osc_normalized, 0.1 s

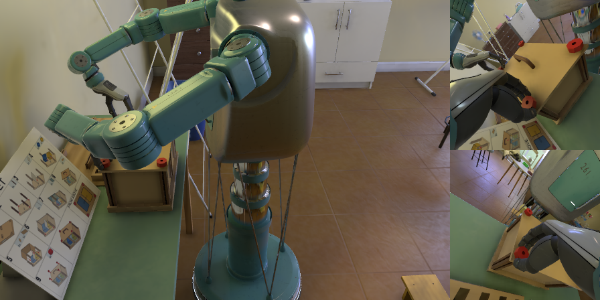R 452 -137 930, -1 0 -100, -97 25 1, 27, tips 15 26 124, 24 66 126, 7 69 126. L 451 133 930, 0 0 -100, 25 97 0, 27, tips 15 -26 125, 23 -67 126, 7 -68 125. Base. Camera 123 1048 1597, -3 -82 -57, -100 4 -1

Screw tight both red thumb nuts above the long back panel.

[0.000, -0.001, -0.005, 0.001, 0.000, -0.277, 0.79, 0.006, 0.030, -0.006, 0.000, -0.013, -0.001, -0.006, -0.019, -0.007, 0.000, 0.000, 0.000, 0.000, 0.000, -0.250, 0.78, 0.001, 0.029, 0.006, 0.000, -0.006, 0.000, 0.000, 0.000, 0.000, 0.000, 0.000, 0.000]
